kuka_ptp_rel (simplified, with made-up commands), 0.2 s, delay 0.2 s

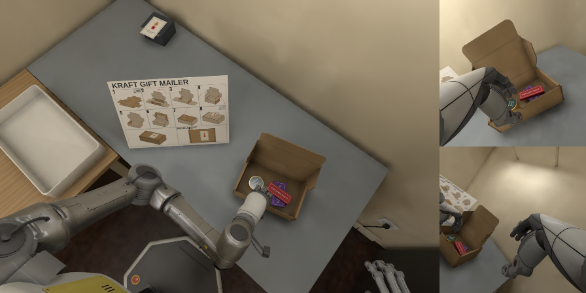R joints 84 116 -123 131 66 22 10, 491 -428 314, 47 33 -82, 67 47 57, 68, tips 12 9 134, 25 93 136, 6 93 135, -11 94 131. L joints 42 7 -77 103 -8 -102 99, 525 -123 126, 23 -10 -97, -96 -19 -20, 43, tips 14 -21 134, 25 -81 136, 7 -80 135, -12 -81 132. Torso joints 837. Base. Camera 347 -93 1026, 28 22 -93, 59 -81 -2

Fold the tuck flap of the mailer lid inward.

R: PTP_REL {A1 0.76, A2 -4.44, A3 2.73, A4 -8.27, A5 -6.72, A6 -1.66, A7 12.11}
R: GRIP(38.8)
R: SET_thumb({thumb_x 0.9, thumb_y 5.6, thumb_z 0.0})
R: SET_index({index_x 0.0, index_y -7.3, index_z 0.0})
R: SET_middle({middle_x 0.0, middle_y -5.9, middle_z 0.1})
R: SET_ring({ring_x 0.0, ring_y -6.0, ring_z 0.0})
L: PTP_REL {A1 -2.15, A2 4.56, A3 -4.28, A4 -0.71, A5 -11.39, A6 5.90, A7 8.14}
L: GRIP(33.4)
L: SET_thumb({thumb_x -0.3, thumb_y 0.6, thumb_z 1.0})
L: SET_index({index_x 0.0, index_y 0.4, index_z 0.0})
SET_torso({t1 0.9})
